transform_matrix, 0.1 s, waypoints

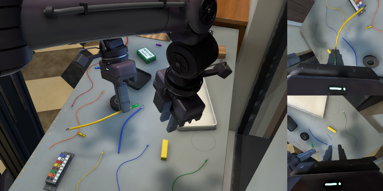R 488 -126 198, -14 8 -99, 67 -72 -15, 19. L 363 -65 144, 27 -37 -89, -68 58 -45, 4. Base. Camera 545 -538 699, -19 67 -71, 96 27 0
right matrix: 0.727 0.672 -0.141 0.488 0.685 -0.724 0.079 -0.126 -0.050 -0.154 -0.987 0.198; gripper: 0.019
left matrix: -0.681 -0.681 0.270 0.363 -0.727 0.581 -0.366 -0.065 0.093 -0.445 -0.891 0.144; gripper: 0.004
base: 0.000 0.000 0.000

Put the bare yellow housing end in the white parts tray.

right matrix: 0.730 0.682 -0.046 0.509 0.684 -0.729 0.025 -0.137 -0.016 -0.050 -0.999 0.203
left matrix: -0.400 -0.894 0.203 0.393 -0.898 0.337 -0.283 0.007 0.184 -0.295 -0.937 0.133; gripper: 0.000
